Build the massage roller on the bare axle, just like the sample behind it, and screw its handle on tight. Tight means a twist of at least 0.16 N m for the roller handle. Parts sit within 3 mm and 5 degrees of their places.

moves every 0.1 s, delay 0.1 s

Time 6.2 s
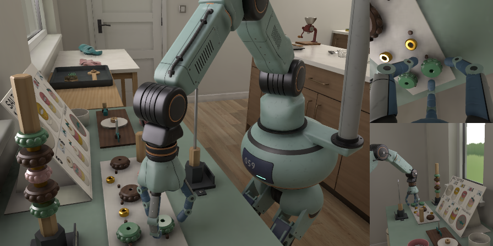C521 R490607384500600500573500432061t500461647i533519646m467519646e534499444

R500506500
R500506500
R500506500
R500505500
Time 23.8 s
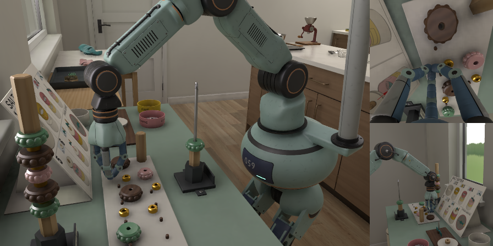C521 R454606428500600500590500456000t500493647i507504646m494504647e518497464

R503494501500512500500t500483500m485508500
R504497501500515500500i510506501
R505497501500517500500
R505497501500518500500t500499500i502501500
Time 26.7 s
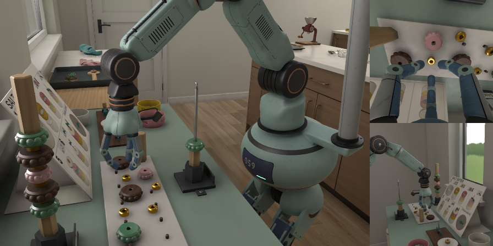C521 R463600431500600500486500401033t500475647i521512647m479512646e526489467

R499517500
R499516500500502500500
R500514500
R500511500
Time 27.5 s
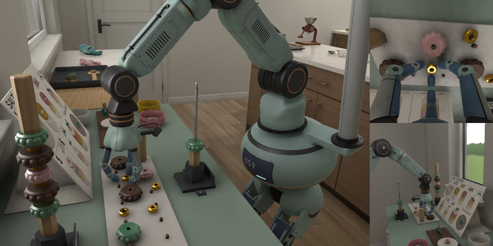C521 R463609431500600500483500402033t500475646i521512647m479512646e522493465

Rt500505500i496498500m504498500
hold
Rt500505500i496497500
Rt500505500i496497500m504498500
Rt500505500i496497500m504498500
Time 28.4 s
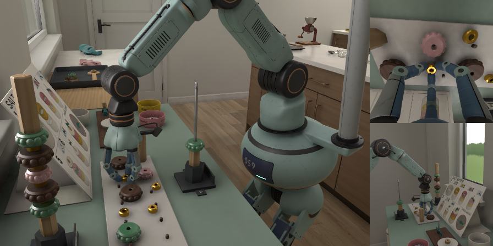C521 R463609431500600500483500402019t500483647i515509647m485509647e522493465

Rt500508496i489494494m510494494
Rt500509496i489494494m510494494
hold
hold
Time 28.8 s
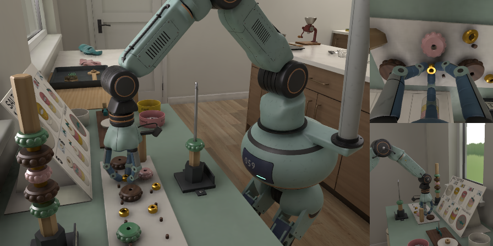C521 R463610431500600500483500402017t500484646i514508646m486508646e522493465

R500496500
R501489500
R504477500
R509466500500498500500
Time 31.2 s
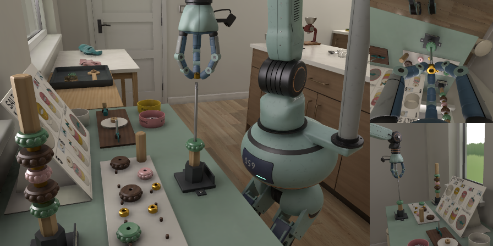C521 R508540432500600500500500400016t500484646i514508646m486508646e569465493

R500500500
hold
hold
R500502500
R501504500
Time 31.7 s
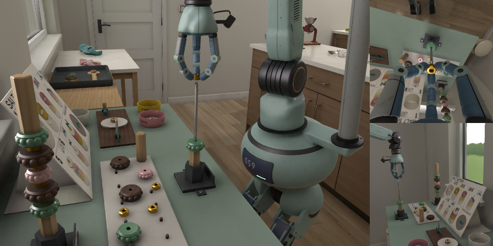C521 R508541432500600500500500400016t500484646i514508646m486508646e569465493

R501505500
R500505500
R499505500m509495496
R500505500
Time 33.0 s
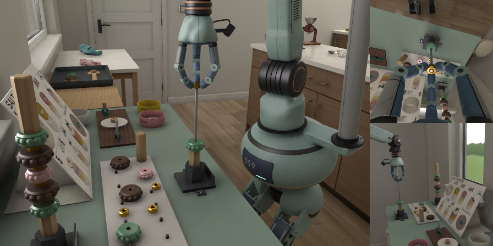C521 R508546432500600500500500400016t500484646i514508646m486509646e568465492

R500521500
R500526500
R500528500500500501500
R500527500
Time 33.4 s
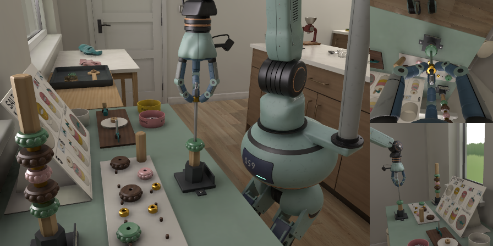C521 R508556432500600500500500400016t500484646i514508646m486509646e567465491

R500524500
R500518500
R500514500
R500509501
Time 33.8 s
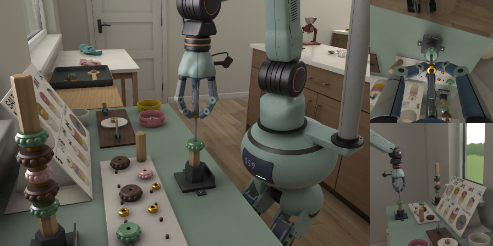C521 R508565432500600500500500400016t500484646i514508646m486509646e564466488

R500506500t500506497i492495496m507496497
Rt500502499i497498499m502498499
R500501500t500499500i501501500m499500500
Rt500497500i503502500m497502500
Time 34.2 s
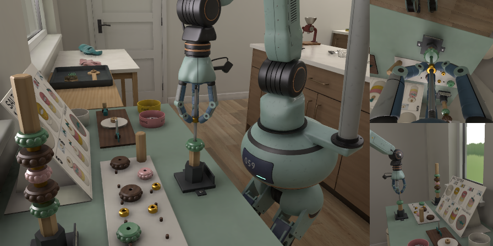C521 R508568432500600500500500400018t500483646i515508647m485509646e563466488

Rt500495500i504502500m496503500
hold
Rt500497500i503501500m498501500
Rt500498500i502501500
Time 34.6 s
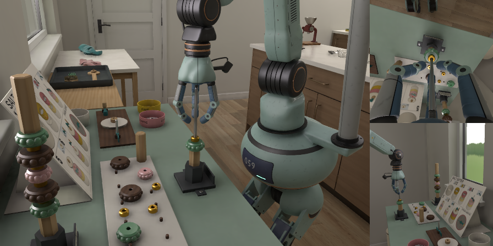C521 R508568432500600500500500400027t500478646i519511647m481511646e563466488

Rm499500500
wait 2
R500494500
R500487500
R500476500
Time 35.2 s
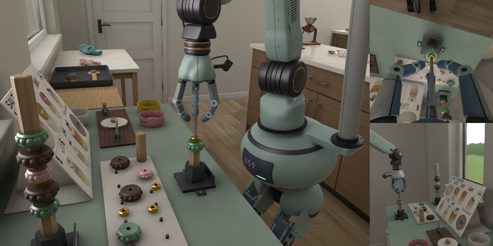C521 R508566432500600500500500400029t500477646i520511647m480511646e564466488

R500466500t500494500i505503500m495503500
R500460500t500482500i516509500m484509500
R500460500t500482500i516510500m484509500
R498465499500499499500t500487500
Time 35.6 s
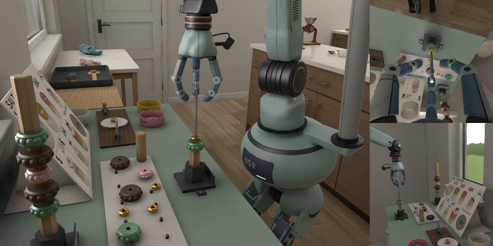C521 R508551432500600500500500400050t500466647i528516647m472516647e567465491

R496474497500497499500
R492487493501494500500
R488500490501492500500i501500500
R483512487500488500500
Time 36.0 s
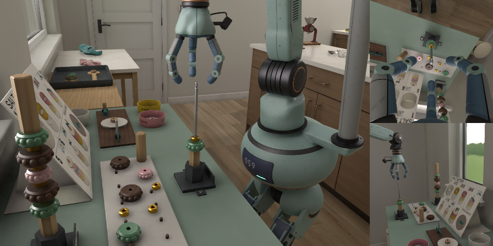C521 R506542430500600500507500400068t500458647i536521647m464521647e567465491

R479521485500485500500
R479525486500483500500
R480526488500482501500
R482526490499481501500
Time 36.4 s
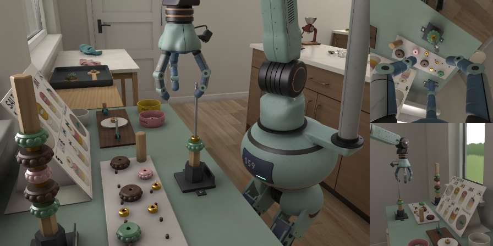C521 R497551424501600501529501404068t500458647i537521647m464521646e559468484

R482525491499481501500
R482524492500482500500
R483524492500482500500
R483526492500481501500
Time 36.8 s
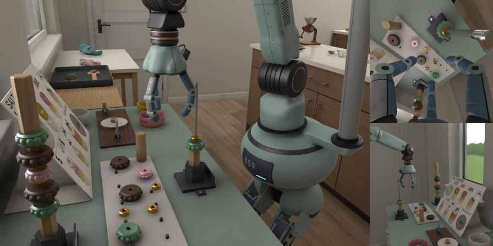C521 R489562421501600501555500416068t500458647i537521647m464521646e552472477

R483525492499482501500
R482525492499482501500
R482525492500482501500
R483525492500481500500
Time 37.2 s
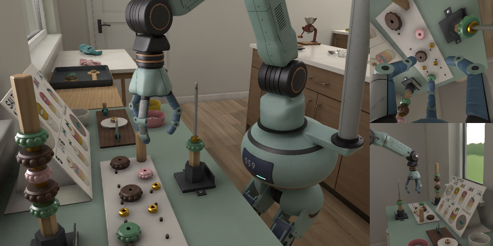C521 R482573417500600500576500435068t500458647i537521647m464521646e544477471

R484525492500482500500
R483525493500482501500
R483524493500482501500
R485523493499484500500
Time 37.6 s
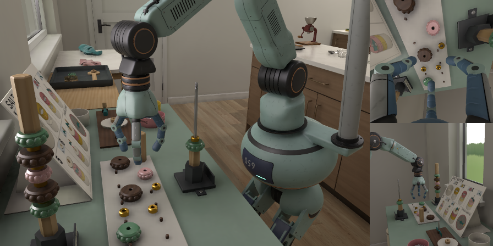C521 R474584414500600501591500458068t500458647i537521647m464521646e536483465

R487523494499487500500
R491522496500490501500
R494521497500493501500
R497516498
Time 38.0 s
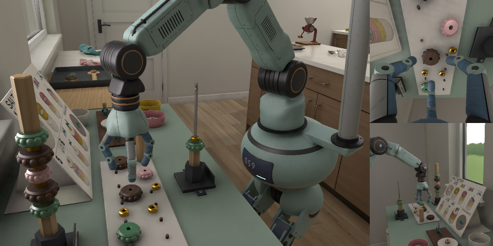C521 R469594412500600500597500476068t500458647i537521647m464521646e530490460

R499510500
hold
R500502500
hold
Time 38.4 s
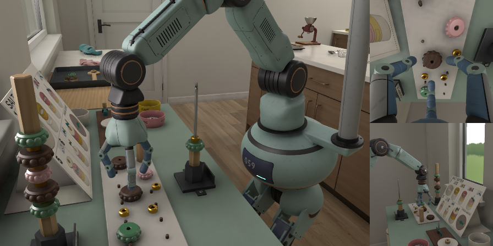C521 R469598412500600500597500477068t500458647i537521647m464521646e528492459

hold
R501502500
R501505500
R501510500500502500500
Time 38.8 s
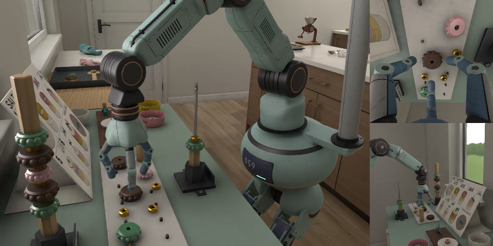C521 R469598412500600500597500477068t500458647i537521647m464521646e528492459

R501514501500504500500
R501516501500504500500
R501515500
R500514500500501500500
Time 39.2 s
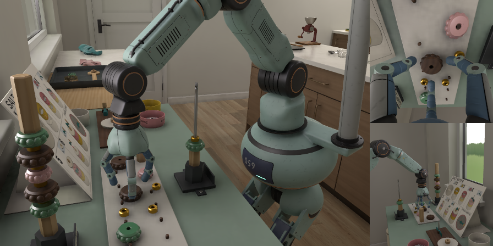C521 R469604412500600500596500473068t500458647i537521647m464521646e526494458

R500511500
R500507500
R500504500
R500502500
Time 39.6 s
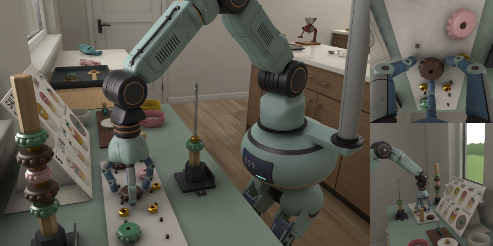C521 R469608412500600500596500472068t500458647i537521647m464521646e525496457

hold
Rt500505500i495498500m504498500
hold
Rt500505500i495497500m504498500
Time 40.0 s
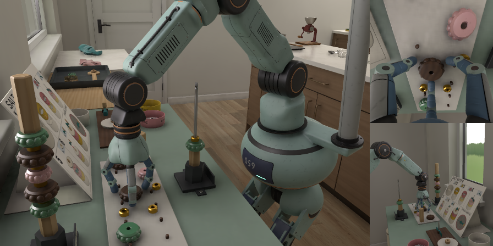C521 R469609412500600500596500472064t500460647i535520647m465520647e525496457

Rt500505500i495497500m504498500
Rt500505500i495497500m504497500
Rt500505500i495497500m504497500
Rt500501499i498499499m502499499
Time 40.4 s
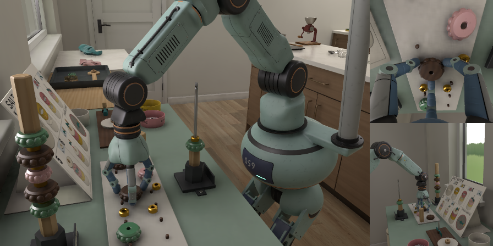C521 R469609412500600500596500472054t500465647i530518647m469518647e525496457

Rt500505498i494496497m506497498
Rt500508497i490494496m510494496
Rt500509497i488493496m512494496
Rt500509498m511494497
hold
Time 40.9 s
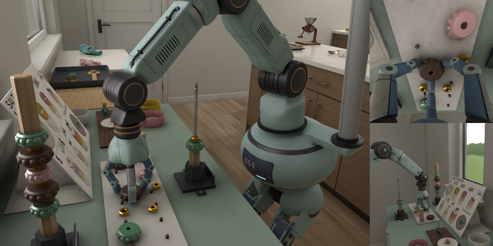C521 R469609412500600500596500472052t500466646i529517646m470517646e525496457

hold
R500494500t500511497i486492496m514492496
R501487500i485491495m515492495
R503476502t500512497
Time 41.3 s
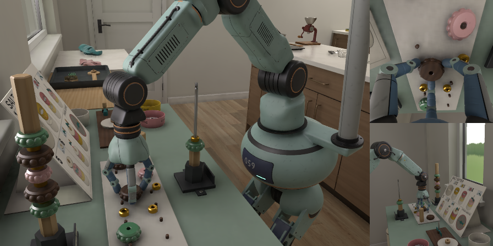C521 R469608412500600500596500472052t500466646i529517646m470517646e525496457

R507466505m515492495
R513458510
R518454514
R520452515
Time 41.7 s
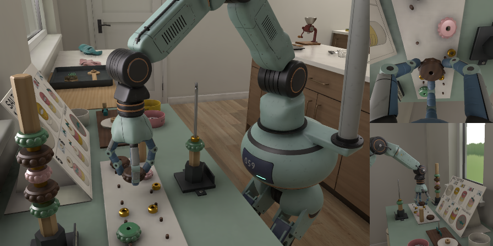C521 R472594414500600500596500472051t500467646i528517646m470517646e531488462

R520452515
R520452515501500499500
R521452516
R522451516
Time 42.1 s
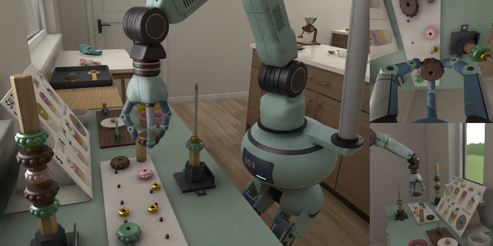C521 R481573420500600500596500472051t500467646i528517646m470517646e543476471

R522451516500501499500
R522452515
R523455514501502499500
R526461512501505499500
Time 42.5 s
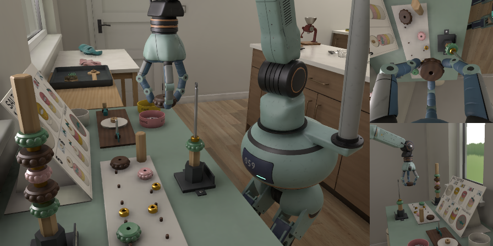C521 R491552427500600500596500471051t500467646i528517646m470517646e556469482

R529468510500506500500
R528477507500507500500
R524486505500507499500
R517497503500505499500
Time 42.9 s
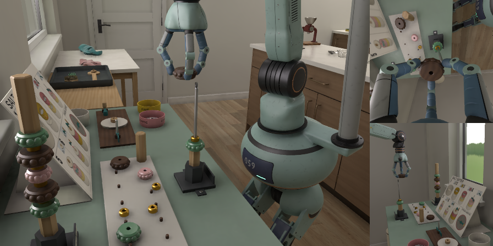C521 R503538432499600500593501463051t500467646i528517646m470517646e566465491

R511506502500503500500
R506509501
R501507500
R499505499500500499500
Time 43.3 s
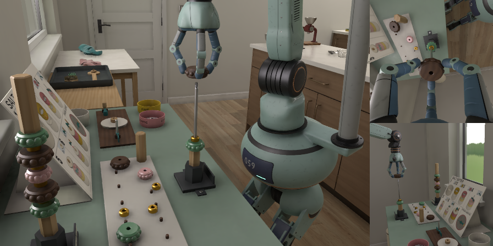C521 R508539433499600500591500458051t500467646i528517646m470517646e570465494

hold
R500500500
hold
hold
R500502501
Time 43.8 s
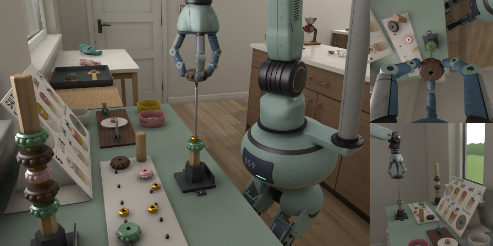C521 R508540432500600500591500458051t500467646i528517646m470517646e569465493

R500503501
R500504500
R500505500
R500505500
